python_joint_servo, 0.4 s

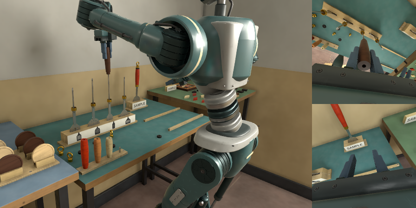R joints 32 78 -61 129 0 -54 87, 474 -331 207, 87 -7 -50, -9 -100 0, 42. L joints 108 18 -96 66 108 -94 -116, 550 84 381, 1 -6 -100, 27 -96 6, 26. Torso joints 424. Base. Camera -373 782 502, 62 -72 -30, -75 -66 4
right.servo_j([0.556, 1.367, -1.066, 2.253, -0.007, -0.935, 1.523])
right.gripper.move(0.042)
left.servo_j([1.878, 0.316, -1.667, 1.160, 1.877, -1.637, -2.021])
left.gripper.move(0.026)
torso.move(0.424)
base.move(0.000, 0.000, 0.000)

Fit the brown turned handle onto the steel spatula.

left.servo_j([1.862, 0.325, -1.670, 1.180, 1.865, -1.620, -2.012])
left.gripper.move(0.000)
